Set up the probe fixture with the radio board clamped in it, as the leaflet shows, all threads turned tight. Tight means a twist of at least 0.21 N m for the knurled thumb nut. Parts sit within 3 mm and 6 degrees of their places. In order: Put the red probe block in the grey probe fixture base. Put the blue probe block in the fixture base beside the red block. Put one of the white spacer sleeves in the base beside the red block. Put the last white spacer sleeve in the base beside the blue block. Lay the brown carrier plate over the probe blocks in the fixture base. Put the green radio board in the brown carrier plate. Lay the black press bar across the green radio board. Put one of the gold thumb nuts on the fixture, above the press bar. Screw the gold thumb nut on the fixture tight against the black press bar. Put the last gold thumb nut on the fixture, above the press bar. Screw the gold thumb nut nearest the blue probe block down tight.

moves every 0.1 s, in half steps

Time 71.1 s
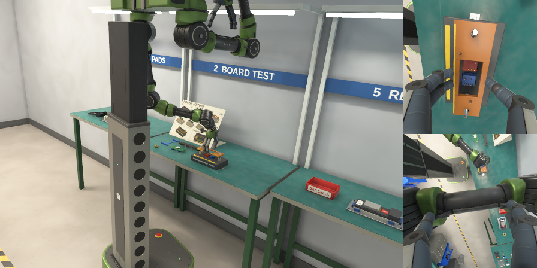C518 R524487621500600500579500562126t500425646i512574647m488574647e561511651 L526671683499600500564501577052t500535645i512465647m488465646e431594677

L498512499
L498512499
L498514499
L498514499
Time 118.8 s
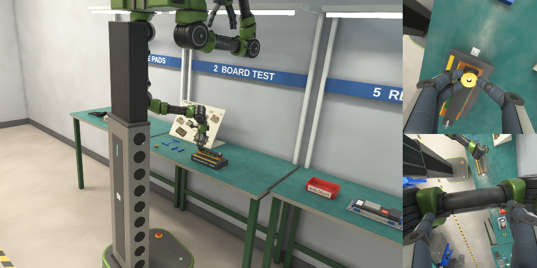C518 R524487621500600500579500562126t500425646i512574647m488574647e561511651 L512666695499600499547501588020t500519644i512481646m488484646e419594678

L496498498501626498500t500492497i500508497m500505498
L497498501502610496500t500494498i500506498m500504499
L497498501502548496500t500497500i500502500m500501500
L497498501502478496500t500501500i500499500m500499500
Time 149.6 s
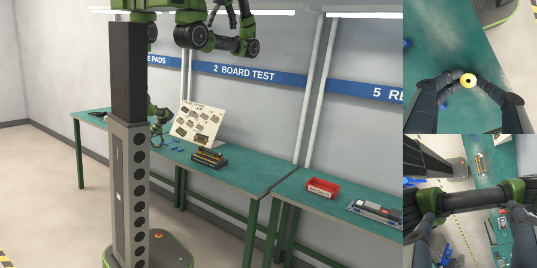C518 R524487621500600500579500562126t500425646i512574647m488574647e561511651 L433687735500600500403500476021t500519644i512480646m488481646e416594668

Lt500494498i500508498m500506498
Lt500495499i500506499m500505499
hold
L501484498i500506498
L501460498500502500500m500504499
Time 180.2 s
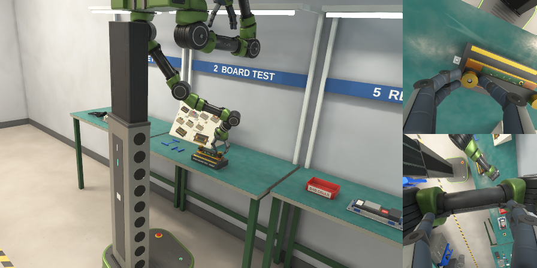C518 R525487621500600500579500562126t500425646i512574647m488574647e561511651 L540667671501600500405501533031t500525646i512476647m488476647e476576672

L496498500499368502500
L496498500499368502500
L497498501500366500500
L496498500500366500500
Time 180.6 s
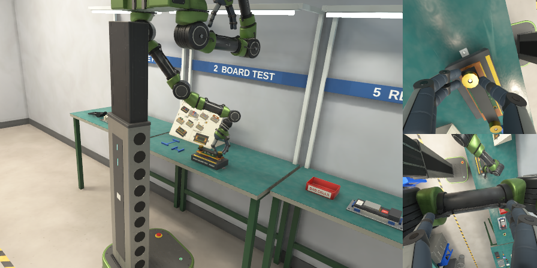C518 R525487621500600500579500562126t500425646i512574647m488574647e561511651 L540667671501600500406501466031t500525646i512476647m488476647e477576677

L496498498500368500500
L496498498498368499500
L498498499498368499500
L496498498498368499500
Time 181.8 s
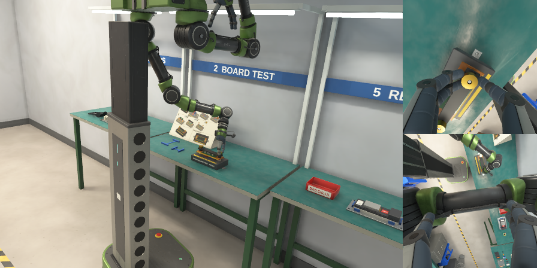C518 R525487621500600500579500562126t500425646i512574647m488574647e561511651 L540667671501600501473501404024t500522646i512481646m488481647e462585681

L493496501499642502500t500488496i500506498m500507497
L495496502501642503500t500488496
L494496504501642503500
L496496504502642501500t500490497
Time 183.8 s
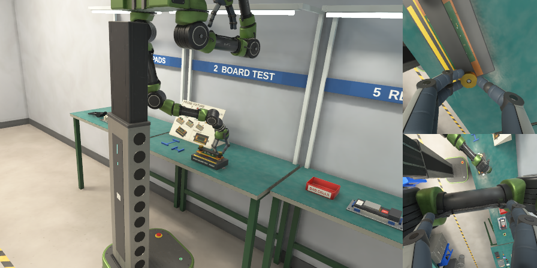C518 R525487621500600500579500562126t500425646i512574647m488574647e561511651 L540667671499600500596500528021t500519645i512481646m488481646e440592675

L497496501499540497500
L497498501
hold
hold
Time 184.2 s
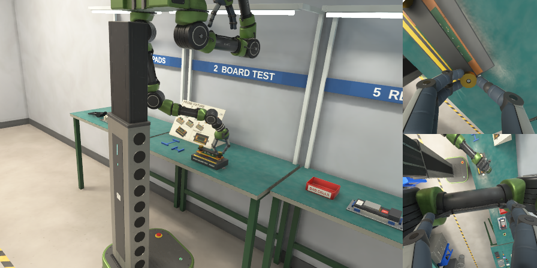C518 R525487621500600500579500562126t500425646i512574647m488574647e561511651 L540667671501600500598499517021t500519645i512481646m488481646e438593676

Lt500496499
L497498501499500502500t500498499i500502499m500502499
L497498501499498502500t500501500i500499500m500499500
L496498503499466502500t500502500i500498500m500498500
L495498502499428502500t500503500i500497500m500497500
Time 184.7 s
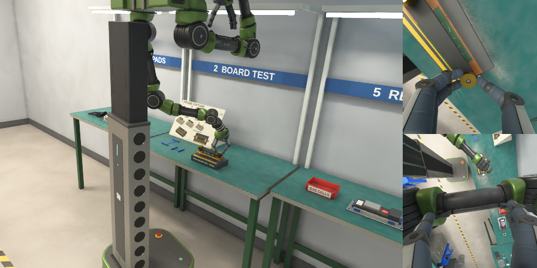C518 R525487621500600500579500562126t500425646i512574647m488574647e561511651 L540667672500600500597500526024t500520645i512480646m488479647e439593676

L496500500499394502500t500503500i500497500
L496500498500378500500i500499500m500498500
L500498500501370498500t500501500
L499498502501368498500
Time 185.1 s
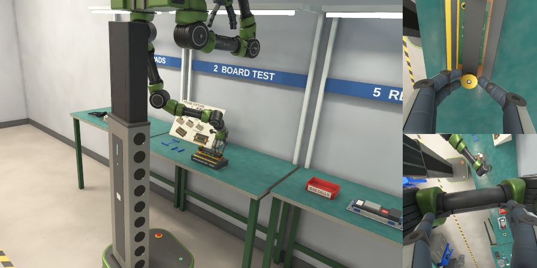C518 R525487621500600500579500562126t500425646i512574647m488574647e561511651 L540667672500600499557501582029t500523645i512478646m488477647e446591673

L499498502501366498500t500502500i500499500
L497498501502366501500
L497498501502366501500i500499501
L496498500502368501500i500499501
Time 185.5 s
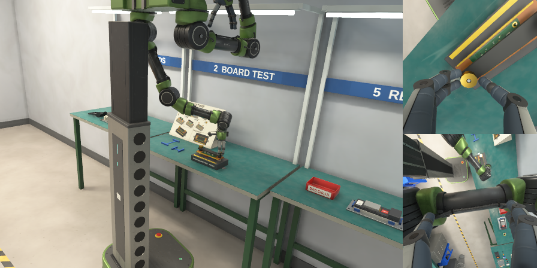C518 R525487621500600500579500562126t500425646i512574647m488574647e561511651 L540667672501600500492501600031t500525645i512477646m488477647e460586670

L496498500500368500500
L496496500499368502500
L496496500499368502500
L496496500499368502500
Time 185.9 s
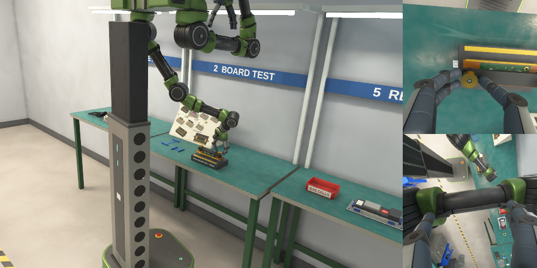C518 R525487621500600500579500562126t500425646i512574647m488574647e561511651 L540667671501600500419501558031t500525645i512476647m488477647e473579671

L496498500499368502500
L496498500499368502500t500499500i500502500m500502500
L497498501500368500500t500496500i500505500m500505500
L497496501500368500500t500494500i500505500m500505500
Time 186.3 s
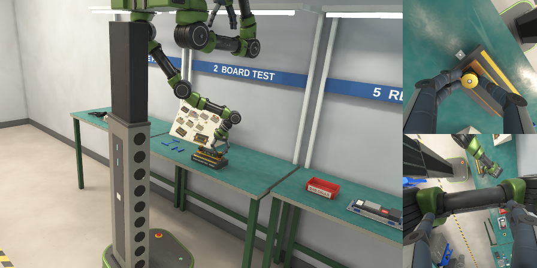C518 R525487621500600500579500562126t500425646i512574647m488574647e561511651 L540667671501600500400501495029t500524645i512478647m488478647e478575675

L496496500499402502500t500496501i500505500m500505500
L496496500497450501500t500501500i500506500m500505500
L497498501498520499500t500498499i500502499m500502499
L497500501500578500500t500487495i500510496m500508497
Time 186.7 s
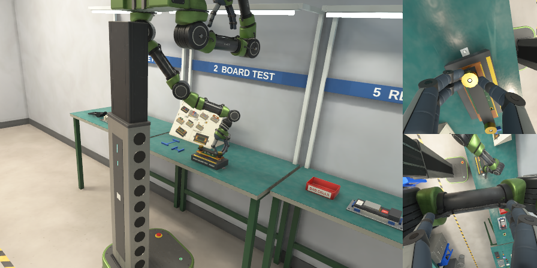C518 R524487621500600500579500562126t500425646i512574647m488574647e561511651 L540667671500600500407500464022t500522645i512481647m488483646e476577678

L496500500500618500500t500477490i500516493m500515494
L496498500500636500500t500474488i500521491m500517493
L497496501500640500500
L497496501502642501500i500521491m500517493
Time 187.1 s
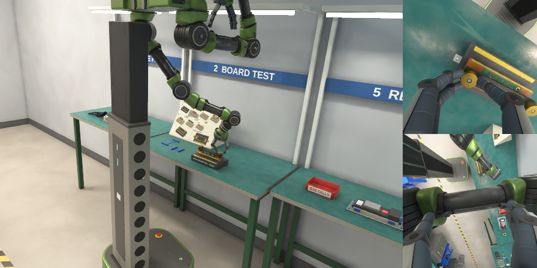C518 R525487621500600500579500562126t500425646i512574647m488574647e561511651 L540668672501600499408501538018t500519644i512482646m488485646e477576673

L497496501502642501500
L497496501503644499500t500477489
L497496501503644499500
L497496501503642499500
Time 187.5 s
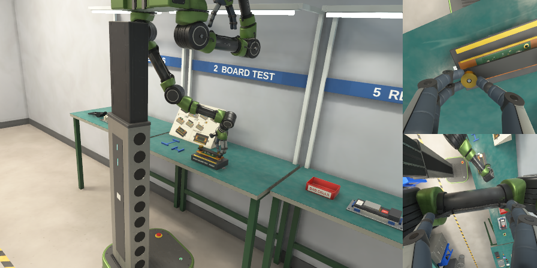C518 R525487621500600500579500562126t500425646i512574647m488574647e561511651 L540668672500600499466501594018t500518644i512482646m488485646e467582670

L497496501503628499500
L497496501503610499500
L497496501503594499500
L497496501501584498500
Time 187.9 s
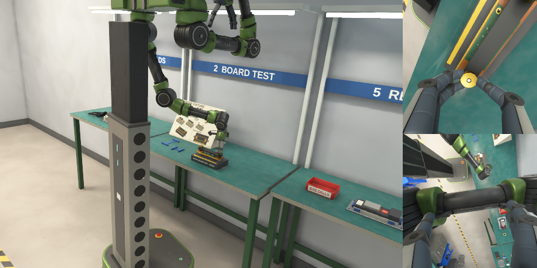C518 R525487621500600500579500562126t500425646i512574647m488574647e561511651 L540668671499600499522501598018t500518644i512482646m488485646e455588671

L495496502501582498500
L495496502501582498500
L495496502501582498500
L495496502501582498500
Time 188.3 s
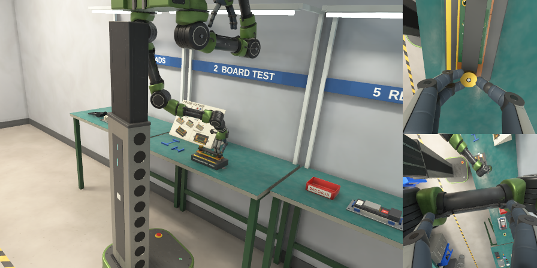C518 R525487621500600500579500562126t500425646i512574647m488574647e561511651 L541667671499600500568501573018t500518644i512481646m488485646e447591673

L495496502499582497500
L494496504501582498500t500477490i500523490m500516493
L492496507501582498500i500525490m500512495
L491496509501580498500
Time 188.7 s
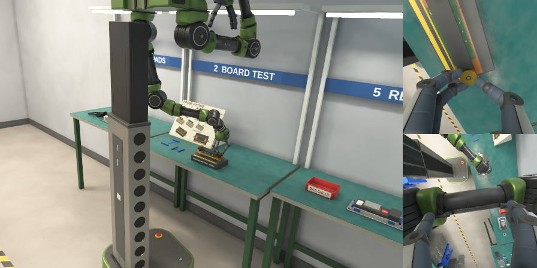C518 R525487620500600500579500562126t500425646i512574647m488574647e561511651 L541667670500600500592500540014t500516643i512479647m488490645e441592675

L493496510501564498500t500479490i500523491m500511494
hold
hold
hold
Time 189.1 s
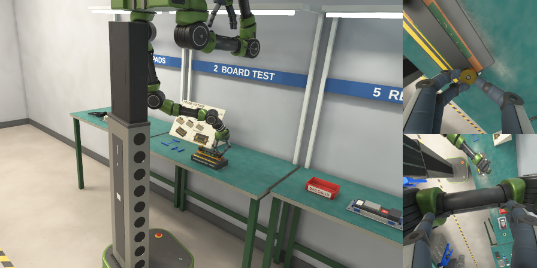C518 R525487620500600500579500562126t500425646i512574647m488574647e560511651 L541667669500600500599500515013t500516643i512478647m488493643e439593676

L493496514500504500500
hold
hold
hold
L496498503500500500500
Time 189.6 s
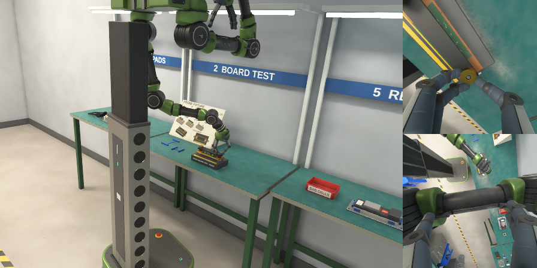C518 R525487620500600500579500562126t500425646i512574647m488574647e560511652 L541667669500600500599500514013t500516643i512478647m488494643e439593676

hold
hold
Lt500478490i500527490m500500501
Lt500479490m500501500
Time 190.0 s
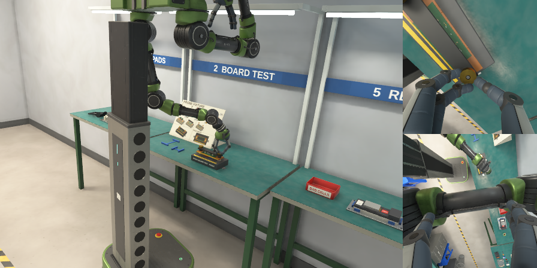C518 R525487621500600500579500562126t500425646i512574647m488574647e560511652 L541667670500600500599500515010t500516643i512477647m488500639e439593676

L498498499500500500500
hold
hold
hold
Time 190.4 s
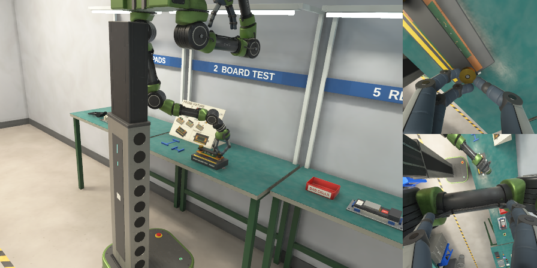C518 R525487621500600500579500562126t500425646i512574647m488574647e561511651 L541667669500600500599500515009t500515643i512477648m488501640e440593676

L497498501500500500500
hold
hold
hold
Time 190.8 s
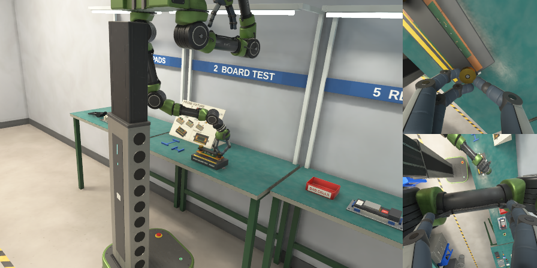C518 R525487621500600500579500562126t500425646i512574647m488574647e561511651 L541667669499600500599501515008t500514643i512477648m488501640e440592676

Li500529489m500502500
Lt500489496i500517495m500501500
Lt500499500i500502500m500499500
Lt500501500i500499500m500498500
Lt500502500i500498500m500496501
Lt500503500i500497500m500495501
Lt500508500i500494499m500485503
Lt500511501i500495499m500477506
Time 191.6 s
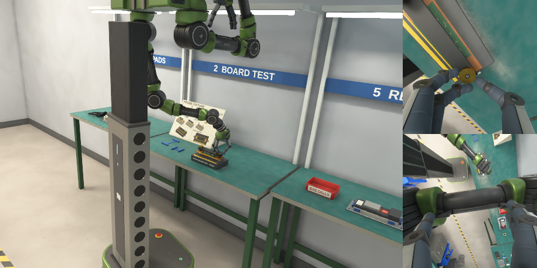C518 R525487621500600500579500562126t500425646i512574647m488574647e561511651 L541667669499600500599501515017t500519644i512472648m488498639e440592676

Lt500508502i500500499m500470507
Li500503499m500470506
Lm500485503
L496490503501502498500t500507500i500496499m500493500
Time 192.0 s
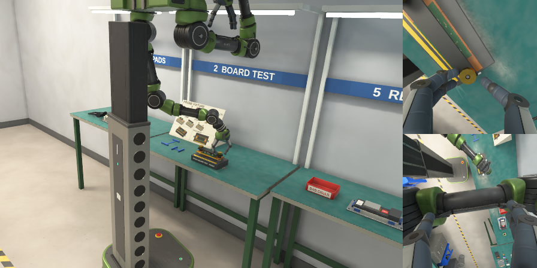C518 R525487621500600500579500562126t500425646i512574647m488574647e561511651 L541667669499600500599501515041t500527645i512472647m488467647e440592676

L493474510501504498500i500495500m500500499
L482454513501502498500m500501500
L465436512500494500500
L445426508500486500500
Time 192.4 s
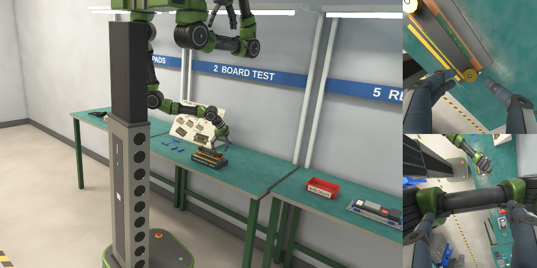C518 R525487621500600500579500562126t500425646i512574647m488574647e561511651 L540663671500600500599500514049t500534645i512468647m488467646e436593676

L419424504500476500500
L406430504500472500500
L404440503500472500500
L416450503500476500500
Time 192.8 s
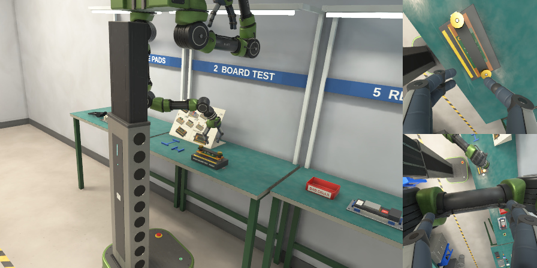C518 R524487621500600500579500562126t500425646i512574647m488574647e561511651 L525649672501600500596499528050t500534645i512467647m488467647e422594678

L429462503499480502500
L450472502499484502500
L470484501
hold
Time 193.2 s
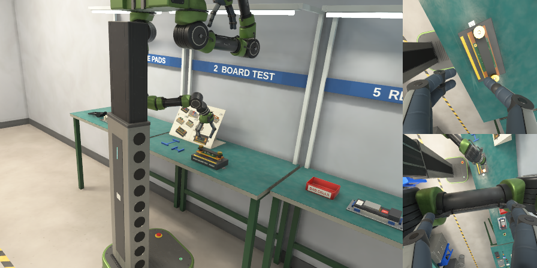C518 R524487621500600500579500562126t500425646i512574647m488574647e561511651 L516644672500600500593500538050t500534645i512467647m488467647e414594679

hold
hold
hold
hold
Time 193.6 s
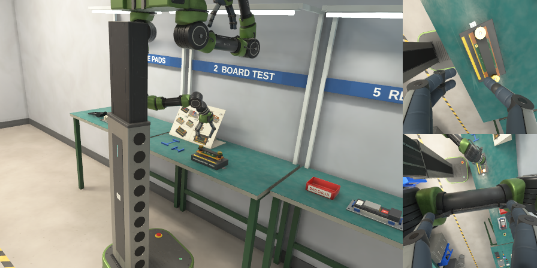C518 R525487621500600500579500562126t500425646i512574647m488574647e561511651 L515644672500600500592500538050t500534645i512467647m488467647e414594679

hold
hold
hold
hold
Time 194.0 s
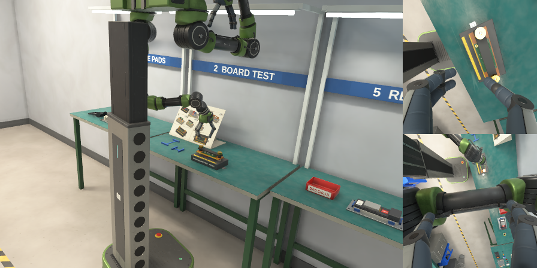C518 R524487621500600500579500562126t500425646i512574647m488574647e561511651 L515644672500600500592500538050t500534645i512467647m488467647e414594679

done
